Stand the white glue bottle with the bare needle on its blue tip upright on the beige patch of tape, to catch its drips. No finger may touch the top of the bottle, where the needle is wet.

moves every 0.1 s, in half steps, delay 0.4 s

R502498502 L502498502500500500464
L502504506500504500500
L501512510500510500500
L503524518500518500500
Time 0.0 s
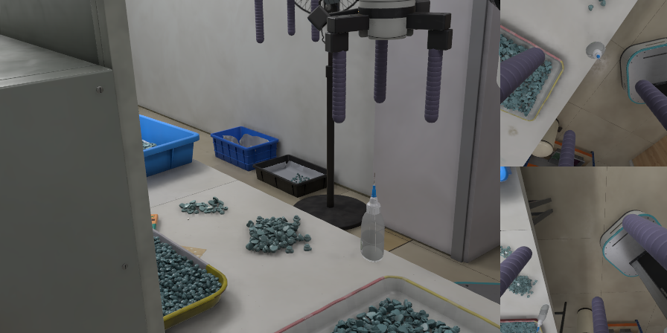C521 R520545562500600500515500599116e589470632 L543553437500600500515500599116e596446508

L502538526500526500500
L500546528500530502500
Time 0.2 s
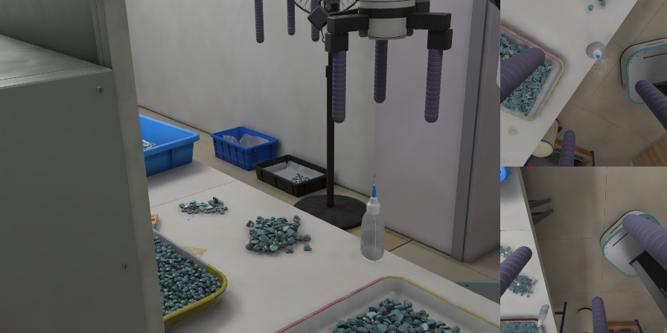C521 R520545562500600500515500599116e589470632 L542553437500600500517500599109e596446508

L500550526500532502500e484508497
R504498500 L501546522500532500500
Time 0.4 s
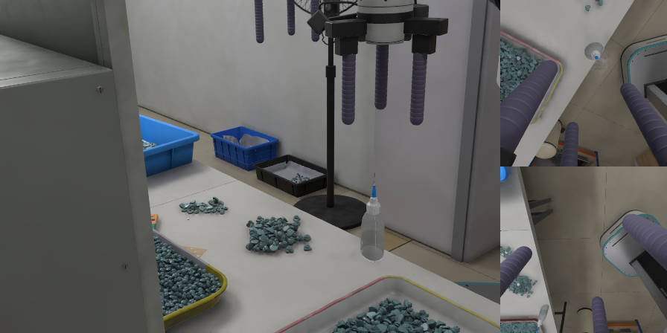C521 R520545562500600500515500599116e589470632 L543556439500600500523500597080e596446508

L501540516500532500500
L501530510500528502500
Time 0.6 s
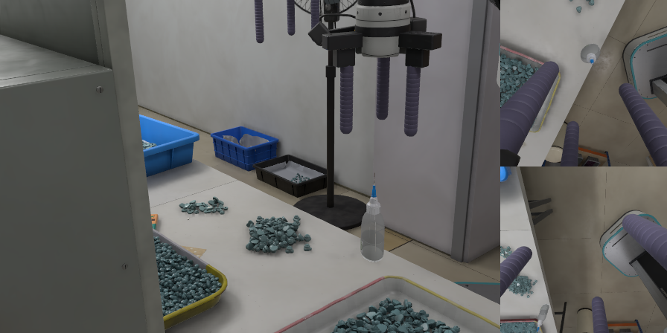C521 R520545562500600500515500599116e589470632 L542563443500600500537500593080e595446507

L502520504500518500500
L502510502500510500500
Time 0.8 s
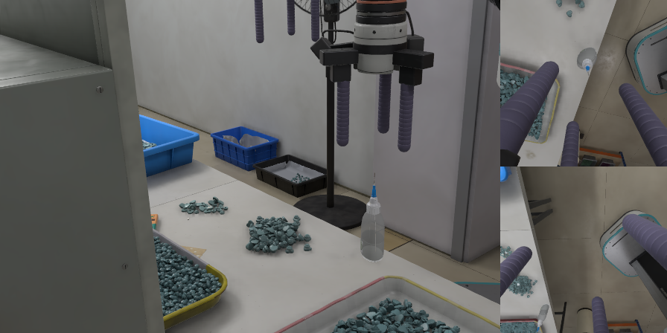C521 R520545562500600500515500599116e589470632 L542568444500600500546500589080e594447507

hold
hold
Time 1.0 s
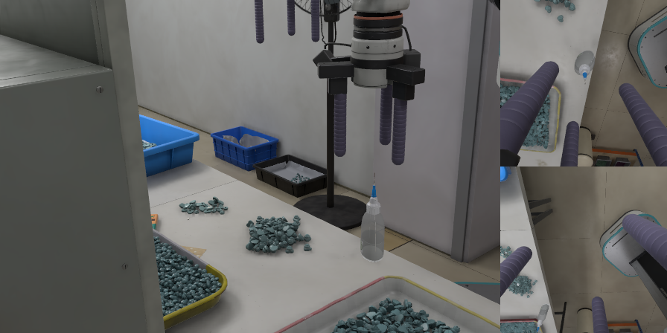C521 R520545562500600500515500599116e589470632 L542571445500600500556500583080e593447505

hold
hold
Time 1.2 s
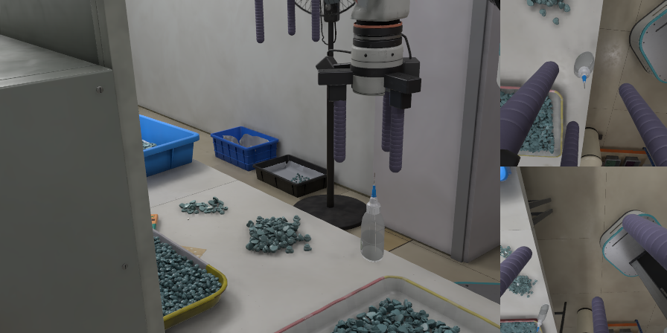C521 R520545562500600500515500599116e589470632 L542573445500600500559500581080e592448504

hold
L506496502
hold
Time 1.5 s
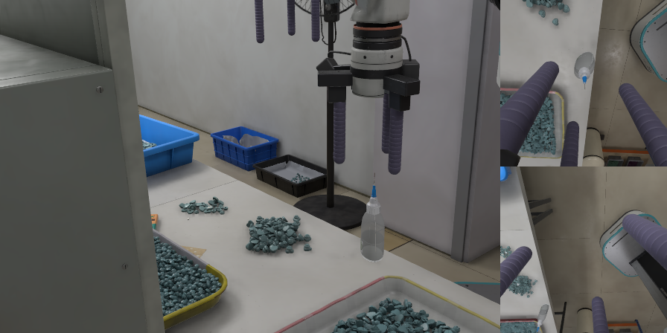C521 R520545562500600500515500599116e589470632 L542573445500600500559500580080e592448503

hold
L502496502
hold
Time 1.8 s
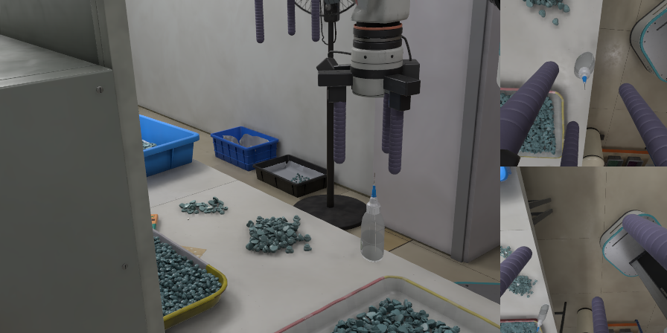C521 R520545562500600500515500599116e589470632 L542573446500600500559500581080e593447504

L502500502
L500514500
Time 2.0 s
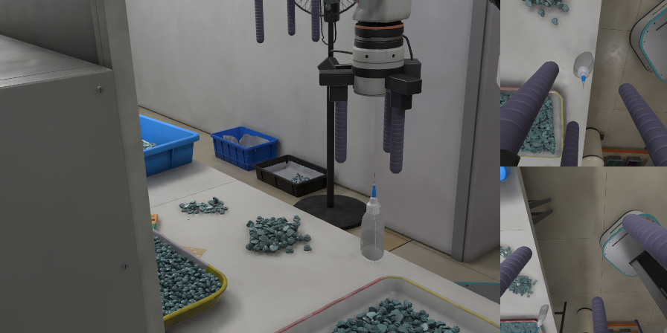C521 R520545562500600500515500599116e589470632 L542573446500600500559500581080e593447504

L500532500
L498552500500498500500e465524488
L500566502e457530485
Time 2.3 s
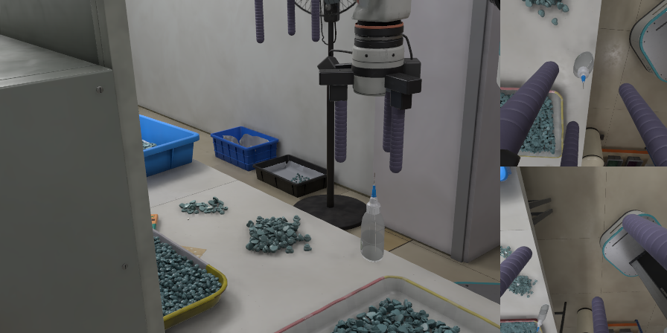C521 R520545562500600500515500599116e589470632 L542573446500600500559500580080e593447504

L500572502
L502566500498498502500
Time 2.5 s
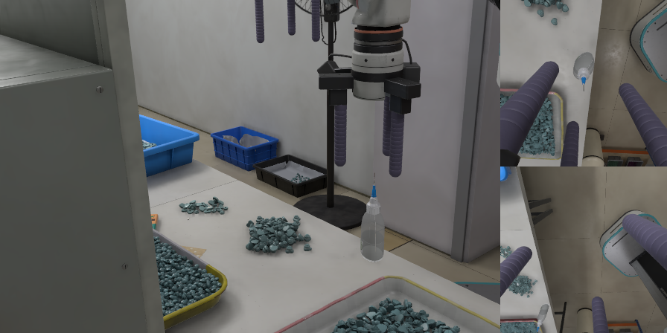C521 R520545562500600500515500599116e589470632 L542578445500600500559500581080e591448502

L504556502
L504542502
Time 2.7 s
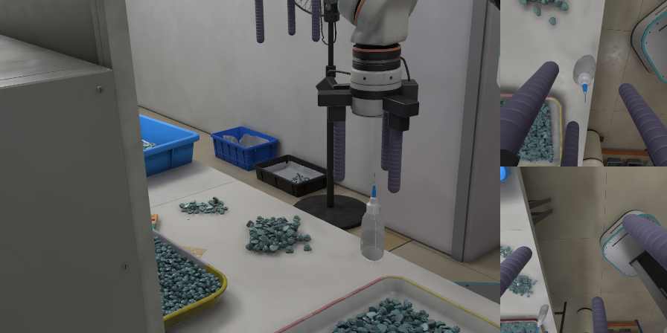C521 R520545562500600500515500599116e589470632 L542586446501600501559499581080e586452500

L502528502
L502518502
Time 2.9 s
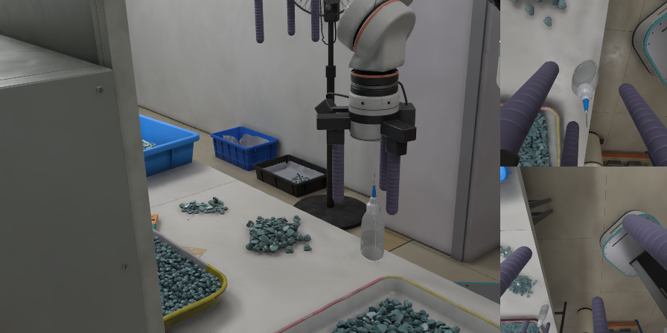C521 R520545562500600500515500599116e589470632 L542594445500600500558500581080e582455497

L500508502
hold
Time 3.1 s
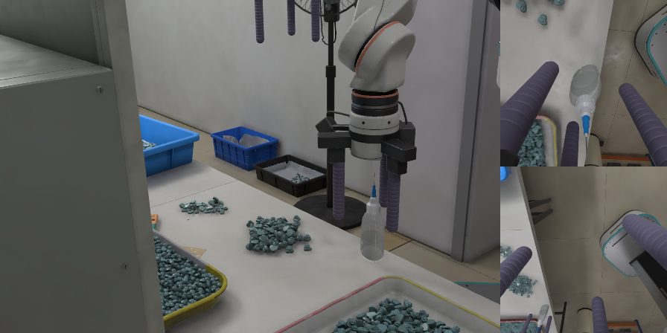C521 R520545562500600500515500599116e589470632 L542598446500600500558500581080e580457494

hold
L502498500500500500460
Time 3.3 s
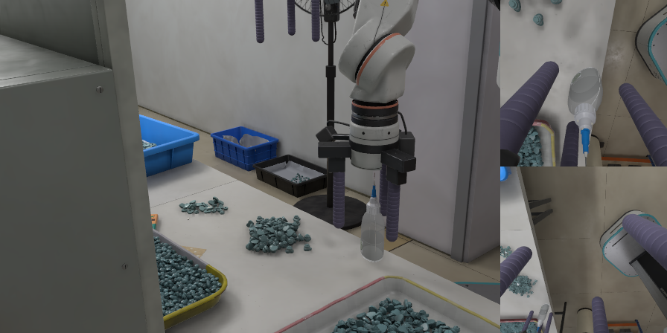C521 R520545562500600500515500599116e589470632 L542600446500600500558500582080e578458493

L502498500500500500460
L502498500500500500460
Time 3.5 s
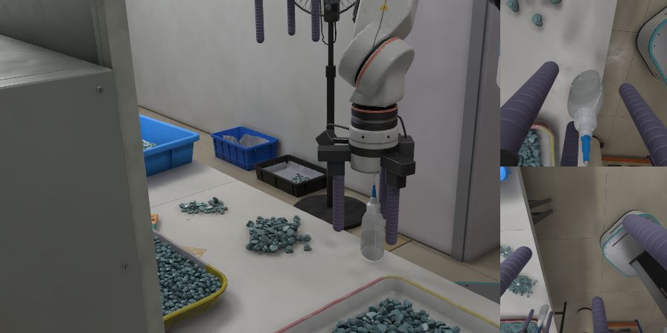C521 R520545562500600500515500599116e589470632 L542601446500600500558500582080e578458493

L504496502500500500467
hold
hold
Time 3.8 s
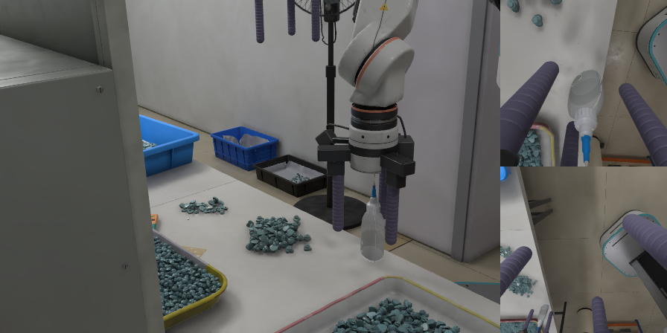C521 R520545562500600500515500599116e589470632 L542601445500600500558500582078e578458493

hold
hold
